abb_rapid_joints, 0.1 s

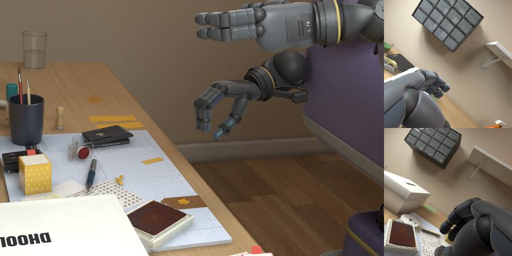R joints -11 22 -32 128 -32 -44 53, 390 -123 890, 52 20 -83, 85 2 53, 18, tips 17 23 105, 26 57 106, 7 57 106. L joints 22 14 -37 137 -6 -69 115, 459 41 1121, 50 -85 -18, -84 -52 13, 83, tips 17 11 104, 26 -92 107, 7 -92 107. Torso joints 384. Camera 828 827 1282, -36 -86 -35, -93 35 10
T_ROB_R: MoveAbsJ [-11.4,21.7,-32.4,128.4,-32.1,-43.6,52.9], vmax, fine, tool0;
T_ROB_R: g_MoveTo 18.5;
T_ROB_R: Set_thumb [16.7,23.0,105.4];
T_ROB_R: Set_index [26.3,57.1,106.2];
T_ROB_R: Set_middle [7.2,57.1,106.2];
T_ROB_L: MoveAbsJ [21.8,14.1,-36.8,137.0,-6.2,-69.3,115.4], vmax, fine, tool0;
T_ROB_L: g_MoveTo 82.6;
T_ROB_L: Set_thumb [16.7,10.8,104.2];
T_ROB_L: Set_index [26.3,-91.7,106.6];
T_ROB_L: Set_middle [7.2,-91.7,106.6];
Set_torso [384.0];

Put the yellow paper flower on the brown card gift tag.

T_ROB_R: MoveAbsJ [-15.1,21.5,-30.8,129.8,-36.3,-38.9,55.5], vmax, fine, tool0;
T_ROB_R: g_MoveTo 19.0;
T_ROB_R: Set_thumb [16.6,22.8,105.4];
T_ROB_R: Set_index [26.3,56.5,106.3];
T_ROB_R: Set_middle [7.2,56.5,106.3];
T_ROB_L: MoveAbsJ [21.9,14.1,-36.8,136.9,-6.2,-69.3,115.4], vmax, fine, tool0;
